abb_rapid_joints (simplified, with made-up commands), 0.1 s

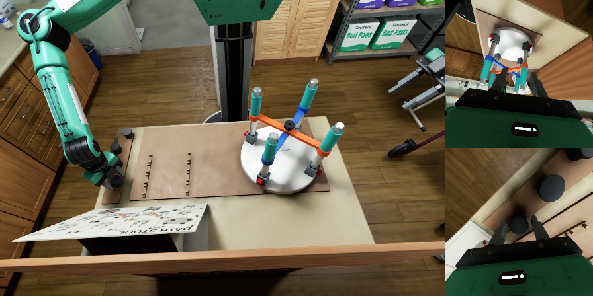R joints 54 64 -86 79 79 -59 -39, 540 -520 38, 1 0 -100, -84 54 0, 54. L joints 75 81 -84 102 124 -65 -73, 517 397 316, 8 -64 -76, 99 13 0, 50. Torso joints 773. Base. Camera 916 -107 766, -54 0 -84, 8 100 -5
T_ROB_R: MoveAbsJ [54.2,63.8,-86.2,79.4,78.8,-58.7,-39.2], v10, fine, tool0;
T_ROB_R: g_MoveTo 53.6;
T_ROB_L: MoveAbsJ [74.9,81.4,-84.5,102.2,124.4,-65.1,-73.3], v10, fine, tool0;
T_ROB_L: g_MoveTo 49.8;
Set_torso [773.1];
Set_base [0.0,0.0,0.0];

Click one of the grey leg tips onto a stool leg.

T_ROB_R: MoveAbsJ [54.2,63.8,-86.2,79.4,78.8,-58.8,-39.1], v10, fine, tool0;
T_ROB_R: g_MoveTo 13.6;
Set_base [0.1,0.1,0.0];
